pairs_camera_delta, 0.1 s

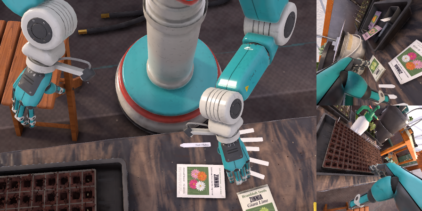R -193 2 573, -1 37 93, -62 73 -30, 63, tips 10 -8 81, 14 69 82, 3 70 83, -8 70 80, -19 69 68. L 145 121 697, 16 34 93, -26 -89 37, 63, tips 10 8 81, 13 -67 83, 3 -70 83, -8 -70 80, -19 -69 68. Camera 806, 1 -37 -93

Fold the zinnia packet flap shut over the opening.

R: position x=+0 y=+0 z=+0 rotation rx=-0.1 ry=+0.0 rz=+0.0 | L: position x=-5 y=-25 z=-18 rotation rx=+0.1 ry=+0.0 rz=+0.0 thumb thumb_x=+0 thumb_y=+0 thumb_z=+0 index index_x=+0 index_y=-2 index_z=-1 middle middle_x=+0 middle_y=+0 middle_z=+0 ring ring_x=+0 ring_y=+0 ring_z=+0 little little_x=+0 little_y=+0 little_z=+0
